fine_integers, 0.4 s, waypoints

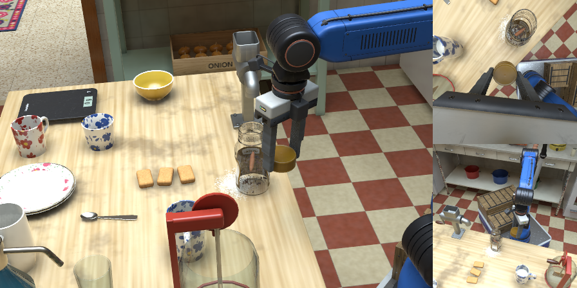R 563 -336 153, -1 -10 -100, -98 21 -1, 64. Camera 1529 319 946, -64 -55 -54, -63 78 -5
56324,-33594,15334,19297,-23877,1049,6444

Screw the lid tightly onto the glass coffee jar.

53097,-39249,20178,18924,-23376,1561,5444
